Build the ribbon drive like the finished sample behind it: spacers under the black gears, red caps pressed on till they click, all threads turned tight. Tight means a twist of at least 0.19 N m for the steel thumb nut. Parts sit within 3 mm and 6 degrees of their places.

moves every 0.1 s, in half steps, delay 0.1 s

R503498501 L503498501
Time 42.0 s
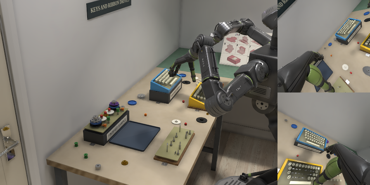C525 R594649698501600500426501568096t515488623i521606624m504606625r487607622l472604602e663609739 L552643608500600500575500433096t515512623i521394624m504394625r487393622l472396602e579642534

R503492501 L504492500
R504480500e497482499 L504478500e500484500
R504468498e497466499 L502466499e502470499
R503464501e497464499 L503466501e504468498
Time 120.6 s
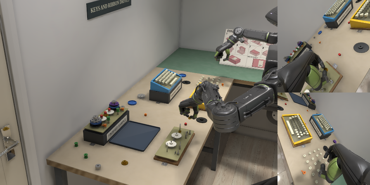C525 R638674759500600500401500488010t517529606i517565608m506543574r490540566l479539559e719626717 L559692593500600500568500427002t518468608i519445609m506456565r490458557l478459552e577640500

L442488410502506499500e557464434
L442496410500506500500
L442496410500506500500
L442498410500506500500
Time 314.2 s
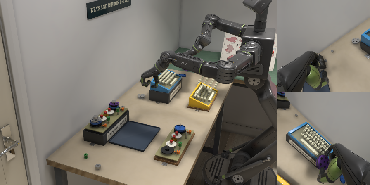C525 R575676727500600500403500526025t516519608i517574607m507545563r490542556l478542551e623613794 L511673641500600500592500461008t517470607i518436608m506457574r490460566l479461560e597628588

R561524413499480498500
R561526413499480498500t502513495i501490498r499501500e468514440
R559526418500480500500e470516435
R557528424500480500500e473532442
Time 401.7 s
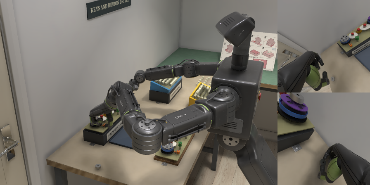C525 R473715668500600500400500507011t517525607i518560608m506544567r491540559l479540554e570650658 L459673538500600500591500459011t517472606i518434608m506457574r490460566l479461559e504630453

R519464483500490500500m500500497l500501498e514480518
R529458472500484500500t499502498m500501498r499501498
R540458461500478500500
R549460451500470500500
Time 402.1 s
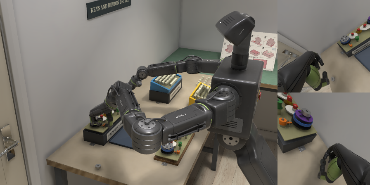C525 R477708664500600500400500498012t517525607i518560608m506544563r490542557l478541552e575646662 L459673538500600500591500459011t517472606i518434608m506457574r490460566l479461559e504630453

R556456443500466500500
R560456437499464498500
R562458437497462499500
R561462435498462501500e538482518
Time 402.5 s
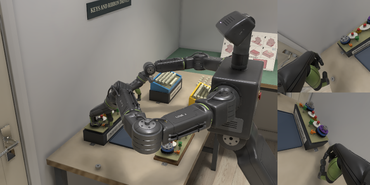C525 R490699652500600501404500473012t517525607i518560608m506545563r490542556l478541551e585643668 L459673538500600500591500459011t517472606i518434608m506457574r490460566l479461559e504630453

R561464435500462500500
R563466434499460498500
R564468436499462498500
R562472437497464499500
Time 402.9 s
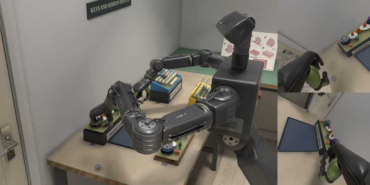C525 R503692638500600501415500447012t517525607i518560608m506545563r490542556l478541551e594640672 L459673538500600500591500459011t517472606i518434608m506457574r490460566l479461559e504630453

R558476438497464499500
R553484445499466498500
R542490456500474500500
R532498467500482500500
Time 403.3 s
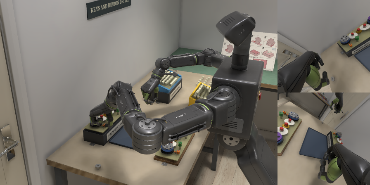C525 R515688626500600500431500427012t517525607i518560608m506545563r490542556l478541551e599639673 L459673538500600500591500459011t517472606i518434608m506457574r490460566l479461559e504630453

R520506481500488500500
R511508491
R505504496497498499500
hold
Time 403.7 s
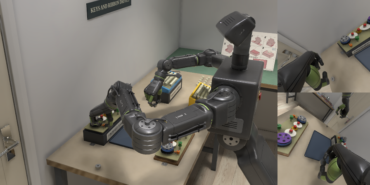C525 R518689622500600500437500422012t517525607i518560608m506545563r490542556l478541551e600640673 L459673538500600500591500459011t517472606i518434608m506457574r490460566l479461559e504630453

R502498499
hold
B497501500
B487505500
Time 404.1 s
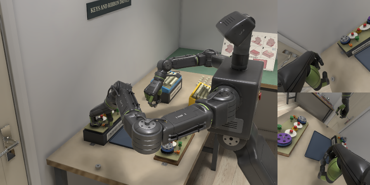C525 R518690622500600499437500422012t517525607i518560608m506545563r490542556l478541551e600640673 L459673538500600500591500459011t517472606i518434608m506457574r490460566l479461559e504630453

B473511500
R508492492503500501500 B459516500
R511490489 B450520501
B446521501
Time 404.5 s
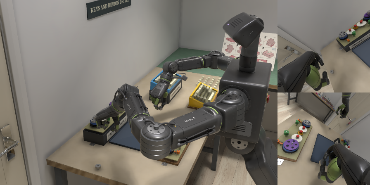C525 R528690612501600500437500422012t517525607i518560608m506545563r490542556l478541551e608640665 L468673528500600500591500459011t517472606i518434608m506457574r490460566l479461559e512630445

B447521500
B452519500
B460516500
B473511500
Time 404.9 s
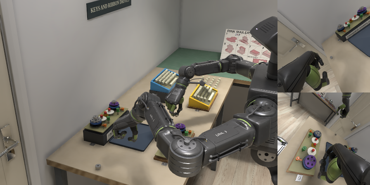C525 R545689594500600500437500422012t517525607i518560608m506545563r490542556l478541551e624640648 L486673510500600500591500460011t517472606i518434608m506457574r490460566l479461559e529630428

B487505500
hold
hold
hold
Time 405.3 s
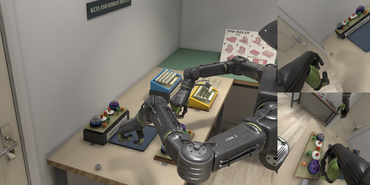C525 R549689590500600500437500422012t517525607i518560608m506545563r490542556l478541551e630640642 L489673506500600500591500460011t517472606i518434608m506457574r490460566l479461559e535630422

hold
hold
hold
hold
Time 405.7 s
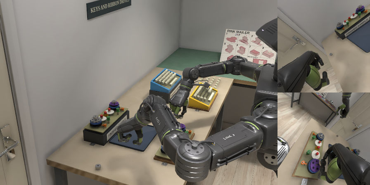C525 R549689591500600500437500422012t517525607i518560608m506545563r490542556l478541551e630640642 L489673506500600500591500460011t517472606i518434608m506457574r490460566l479461559e535630422

hold
hold
R503508501
R503518501
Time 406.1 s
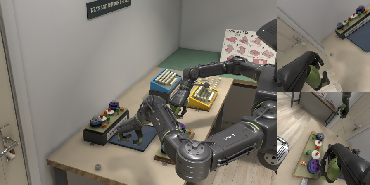C525 R549690591500600500437500422012t517525607i518560608m506545563r490542556l478541551e630640642 L489673506500600500591500460011t517472606i518434608m506457574r490460566l479461559e535630422

R503520501
R503516501
R503510501
R502506499
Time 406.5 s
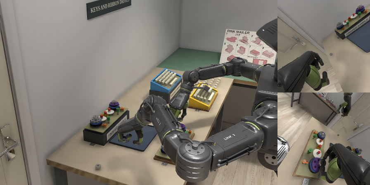C525 R549694591500600500437500422012t517525607i518560608m506545563r490542556l478541551e630641642 L489673506500600500591500460011t517472606i518434608m506457574r490460566l479461559e535630422

R502502499
hold
hold
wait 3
R501502497496500500500
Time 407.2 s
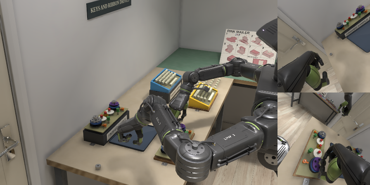C525 R549695591500600500437500422012t517525607i518560608m506545563r490542556l478541551e630642642 L489673506500600500591500460011t517472606i518434608m506457574r490460566l479461559e535630422

R498504496492500497500
R499506498
R502506499
R502506499
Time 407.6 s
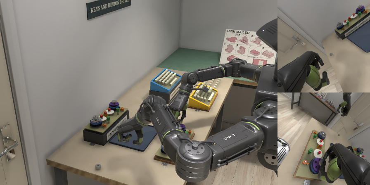C525 R549696591502600497437498422012t517525607i518560608m506545563r490542556l478541551e630643641 L489673506500600500591500460011t517472606i518434608m506457574r490460566l479461559e535630422

R502504499
R502502499
R502504499
R502504499
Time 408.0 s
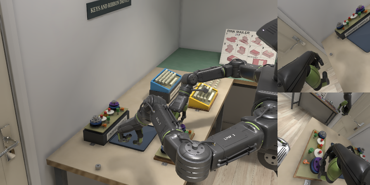C525 R549697591502600497437499422012t517525607i518560608m506545563r490542556l478541551e630643641 L489673506500600500591500460011t517472606i518434608m506457574r490460566l479461559e535630422

R502504499
hold
hold
hold
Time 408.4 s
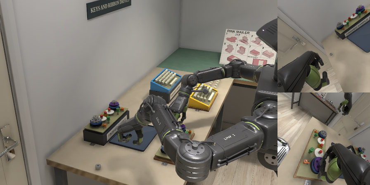C525 R549698591502600497437499422012t517525607i518560608m506545563r490542556l478541551e630644641 L489673506500600500591500460011t517472606i518434608m506457574r490460566l479461559e535630422

R502502499
R502504499
R502504499
hold
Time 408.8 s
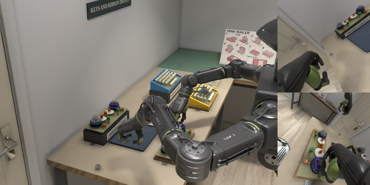C525 R549699591502600497437498422012t517525607i518560608m506545563r490542556l478541551e630644641 L489673506500600500591500460011t517472606i518434608m506457574r490460566l479461559e535630422

hold
R502500499499522498500t499506498i502491496r500501500
R501502502501544497500t499509496i502488494
R501502502501562497500
R501504502501572497500l500501500
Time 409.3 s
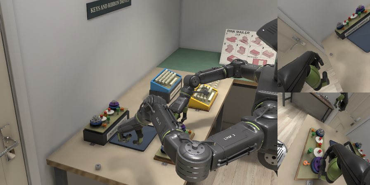C525 R549699591502600497426499433011t517526607i519560609m506545563r490542556l478541551e632643642 L489673506500600500591500460011t517472606i518434608m506457574r490460566l479461559e535630422

R501504502501578497500
R500504500501580497500
R500504500501584497500
R501504502501590497500
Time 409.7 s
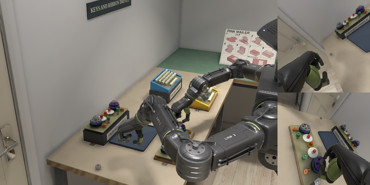C525 R549699591503600497402502483011t516527608i518561609m506545563r490543556l478542551e634645642 L489673506500600500591500460011t517472606i518434608m506457574r490460566l479461559e535630422

R501504502501594497500
R501504502501594497500
R501504502501596497500
R501504502503594497500e419536454
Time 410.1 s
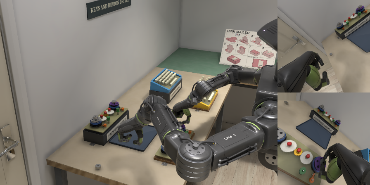C525 R549699592502600496412504548011t516527608i518561609m506545563r490543556l478542551e624652637 L489673506500600500591500460011t517472606i518434608m506457574r490460566l479461559e535630422

R501504502503588497500e425524456
R500504500501568497500e441504469
R500504500501544497500e457490481
R501504502501520497500
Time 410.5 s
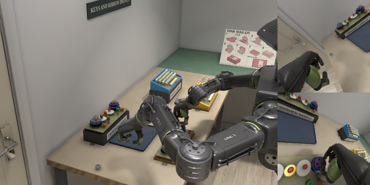C525 R550699592501600496456504590011t515527608i518561609m506545563r490543556l478542551e610656629 L489673506500600500591500460011t517472606i518434608m506457574r490460566l479461559e535630422

hold
R500504500500502500500
hold
hold
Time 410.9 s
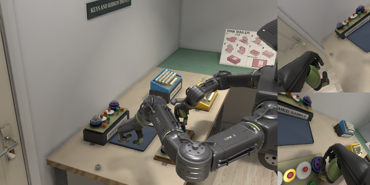C525 R550699592502600497464504593011t515527608i518561609m506545563r490543556l478542551e607655628 L489673506500600500591500460011t517472606i518434608m506457574r490460566l479461559e535630422

Rt501505496i502492496
Rt500501499i500498499
Rt500498500i500502500
Rt499496500i499504500
Rt500492500i499511500m500500502r500499501l500499501
Rt499489500i498512499m500499506r500499504
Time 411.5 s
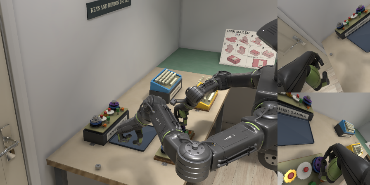C525 R549699592502600496464504593015t514524608i517564609m506545563r490543556l478542551e607656628 L489673506500600500591500460011t517472606i518434608m506457574r490460566l479461559e535630422

Rt501494499i499508499m500498507l500499503
Rt502501499m500499507r500499507l501498506
Rm500500505
R503498501504500500500r500499505l500500503e490488498
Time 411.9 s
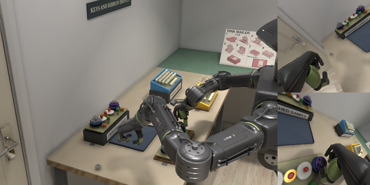C525 R549700592502600497464504593025t515518607i516574608m506543571r490541562l478540556e607656628 L489673506500600500591500460011t517472606i518434608m506457574r490460566l479461559e535630422

R503498501507500501500m500501502r500500502l500500502e491488499
Re493492499
R502498499m500500501r500500501
hold
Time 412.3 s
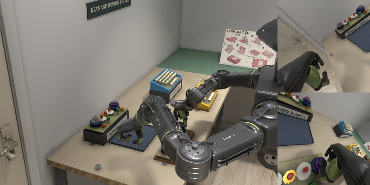C525 R549700592501600500464501593023t516520607i516574608m506544574r490541565l478539559e606654628 L489673506500600500591500460011t517472606i518434608m506457574r490460566l479461559e535630422

Rl501500501
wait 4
R503500501
hold
hold
hold
R501498502501472502500e512468519
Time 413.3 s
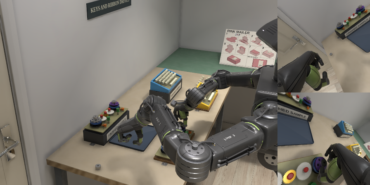C525 R549700592501600500464501593023t516520607i516574608m506543574r490540566l479539560e606654628 L489673506500600500591500460011t517472606i518434608m506457574r490460566l479461559e535630422

R500498500501442502500
R500498500500416500500
R502498499497400499500
R502496499498392501500
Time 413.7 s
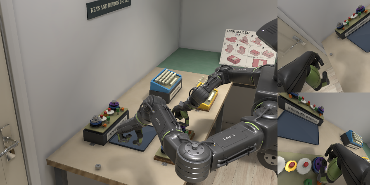C525 R549700592501600500432501573023t516520607i516574608m506543574r490540566l479539560e613648634 L489673506500600500591500460011t517472606i518434608m506457574r490460566l479461559e535630422

R501498497498392501500
R501498497498400501500
R501498497498412501500e539468514
R501498497498418501500
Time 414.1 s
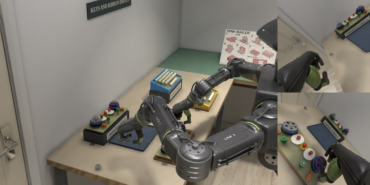C525 R549700592502600501400502503023t516520607i516574608m506543574r490540566l479539560e629641642 L489673506500600500591500460011t517472606i518434608m506457574r490460566l479461559e535630422

R499496498498424501500
R499496498498428501500
R502498499498428501500
R501498497498428501500
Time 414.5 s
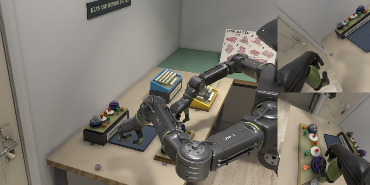C525 R549700591502600501414502448023t516520607i516574608m506543574r490540566l479539560e631636643 L489673506500600500591500460011t517472606i518434608m506457574r490460566l479461559e535630422

R502498495498426501500e472526490
R505498496498418501500
R506498498498404501500
R506498498498392501500
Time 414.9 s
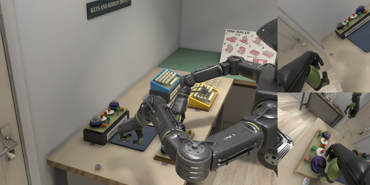C525 R549700591502600500455501411023t516520607i516574608m506543574r490540566l479539560e625640641 L489673506500600500591500460011t517472606i518434608m506457574r490460566l479461559e535630422

R505498496500390500500
R506498498500390500500
R506498499500388500500e414492452
R507498501501388502500
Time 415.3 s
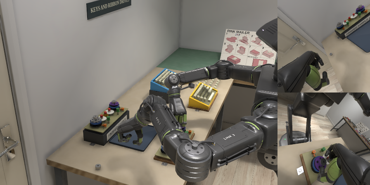C525 R550700590501600499533499406023t516520607i516574608m506543574r490540566l479539560e608643633 L489673506500600500591500460011t517472606i518434608m506457574r490460566l479461559e535630422

R505498502503390501500e429484450
R505500502503390501500e435460454
R503498503502390499500e445440458
R502496506502402499500e459450465
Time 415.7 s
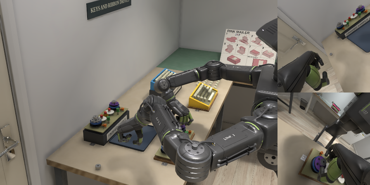C525 R550700590501600499592499460023t516520607i516574608m506543574r490540566l479539560e593638623 L489673506500600500591500460011t517472606i518434608m506457574r490460566l479461559e535630422

R504498505500430500500
R503500503500456500500e485474485
R503500503500476500500
R501496502500490500500
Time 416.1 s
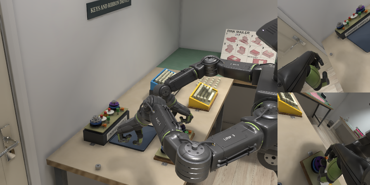C525 R551700591501600500599499514023t516520607i516574608m506543574r490540566l479539560e587630618 L489673506500600500591500460011t517472606i518434608m506457574r490460566l479461559e535630422

R503500501500498500500
hold
hold
hold
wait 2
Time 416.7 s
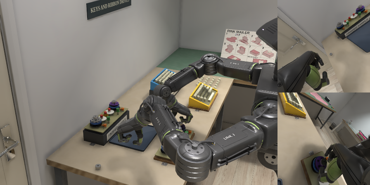C525 R550700591501600500598499519023t516520607i516574608m506543574r490540566l479539560e586629617 L489673506500600500591500460011t517472606i518434608m506457574r490460566l479461559e535629422

hold
R501498497500504500500t501505500i501495500
R500498496500508500500e496496495
R501498497500508500500i501495500
R502498499501506502500t500502500i500495500
R503498501500506500500i500495500
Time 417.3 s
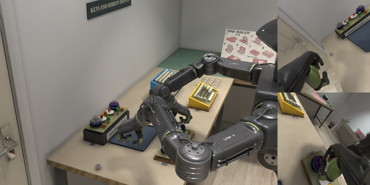C525 R550700591502600500599499515016t517525607i517569608m506543574r490540566l479539560e586628617 L489673506500600500591500460011t517472606i518434608m506457574r490460566l479461559e535630422

R503498501500508500500t500497500i501495500
R504498500500508500500i501495500
R503498501500512500500t500501499i500498499
R500498500500532500500t501510497i501493496m500500498r500500498l500500498
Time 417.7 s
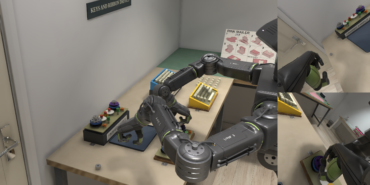C525 R550700591501600500600499509015t517523607i518564608m506543574r490540566l479539560e586629617 L489673506500600500591500460011t517472606i518434608m506457574r490460566l479461559e535630422

R500498500501556502500t501517494i502487492m500500497r500500497
R501500502501580502500t502520492i504483490m500500497r500500497l500500497e524506525
R501500502500598500500t502518492m500500497r500500497
R501500502500606500500t502520491i504481489m500500497r500500497l501501498
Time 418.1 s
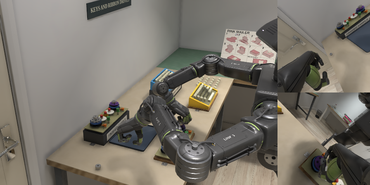C525 R550700590501600500596499470010t517528606i518563607m506543572r490540564l479540558e589630621 L489673506500600500591500460011t517472606i518434608m506457574r490460566l479461559e535630422

R502500504500608500500m500500497r500500497l501501498e561510550
R502500504500606500500i504480488m500500497r500500497l501501498
R503500503500606500500m500500497l500500498e580498551
R503502503501606502500m500500497r500501497l500500498
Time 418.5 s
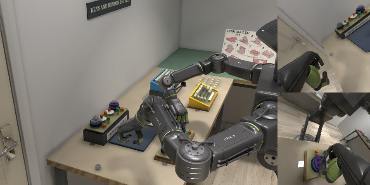C525 R549699591501600500545500411009t517529606i518563608m506543568r490540560l479541555e602632631 L489673506500600500591500460011t517472606i518434608m506457574r490460566l479461559e535630422

R504502505501606502500e583482541
R504502505501604502500t503519490m500501497r500501498l500501498
R506502504500598500500e566470522
R506502504500580500500r499501498e540460511
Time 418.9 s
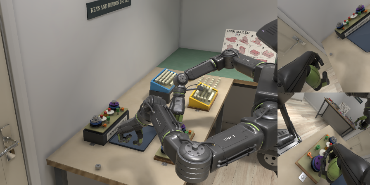C525 R549699591501600501468501405009t516529607i519563608m506544565r490541558l479541553e619628640 L489673506500600500591500460011t517472606i518434608m506457574r490460566l479461559e535630422

R505502502500562500500
R507502501501552502500
R506502499501548502500e500464496
R506502499502546499500
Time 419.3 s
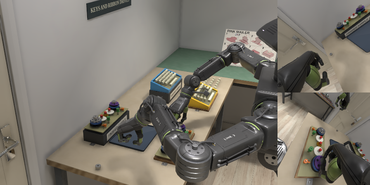C525 R549700592501600500426501433010t517529607i519563608m506544563r490542556l478541552e626620642 L489673506500600500591500460011t517472606i518434608m506457574r490460566l479461559e535630422

R506502499502546499500
R506502499500546500500
R506502499500548500500
R506502499502550499500e496526502
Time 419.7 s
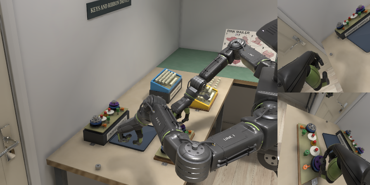C525 R549700592501600499407501463010t517529607i519563608m506544563r490542556l478541552e627617642 L489673506500600500591500460011t517472606i518434608m506457574r490460566l479461559e535630422

R508502499502564499500
R506502499502582499500
R506502498502594499500e441526484
R506502498502602499500
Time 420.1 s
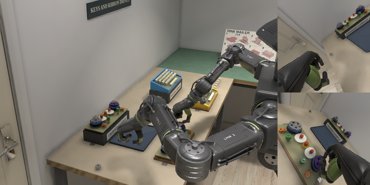C525 R550700592502600499401502511010t517529607i519563608m506544563r490542556l478541552e624624642 L489673506500600500591500460011t517472606i518434608m506457574r490460566l479461559e535630422

R506502498503606501500
R505502496502608499500t504519489r500501499l500500499e403528450
R505502496502590499500
R503500497504564498500
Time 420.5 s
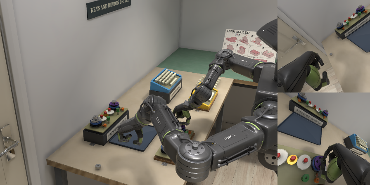C525 R550700592501600499437501577010t517529607i519563608m506544563r490542556l478542551e607629634 L489673506500600500591500460011t517472606i518434608m506457574r490460566l479461559e535630422

R503500497502536499500
hold
R502500499
hold
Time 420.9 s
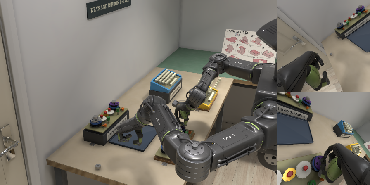C525 R551700592500600500464500593010t517529607i519563608m506544563r490543555l478542551e600632630 L489673506500600500591500460011t517472606i518434608m506457574r490460566l479461559e535630422

Rt504519491i503480488
Rt502509496i501490495
R502502499501494497500t500499500i501500500
R502502499501490497500t500497500i501502500
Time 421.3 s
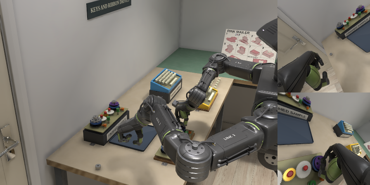C525 R551700592501600500464500593010t518529607i518563608m506544563r490543555l478542551e600632630 L489673506500600500591500460011t517472606i518434608m506457574r490460566l479461559e535630422

R502500499500490500500t499495500i500505500
R502500499500490500500t499492501i499509500m500499503r500499502l500499502
R502498499500490500500t499495500i498508500m500500506r500499504l500499503
R503498501500476500500i498504500m500500506r500498507l501498506e516486513
